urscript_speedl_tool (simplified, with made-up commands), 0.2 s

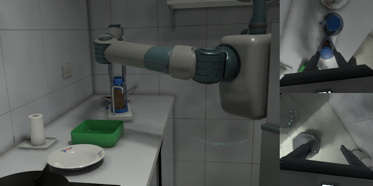R 576 300 1559, 0 100 0, 84 0 55, 128. L -127 255 1531, 0 100 0, 90 1 43, 60. Base. Camera 459, -1 21 98, 100 4 0

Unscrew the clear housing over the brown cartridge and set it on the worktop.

right: speedl(in_tool([0.000, 0.000, 0.000, 0.00, 0.00, 0.00]), a=5)
right: rq_move(0)
left: speedl(in_tool([0.001, 0.000, 0.008, 0.00, 0.00, 0.00]), a=5)
left: rq_move(135)
set_base([0.000, 0.000, 0.00])
